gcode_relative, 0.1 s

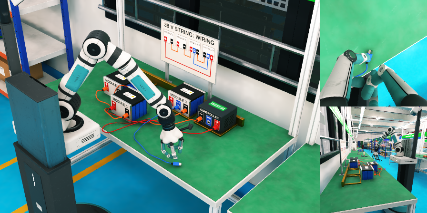R 361 -416 78, 11 -22 -97, -99 -11 -8, 31, tips 0 -27 147, -20 6 93, 13 17 147, -12 18 146, -26 -8 108. Base. Camera -841 -1497 1394, 60 59 -54, 71 -71 1

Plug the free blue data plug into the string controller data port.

G91 G1 X0.0 Y0.0 Z0.0 A0.0 B0.0 C0.0 S30.9
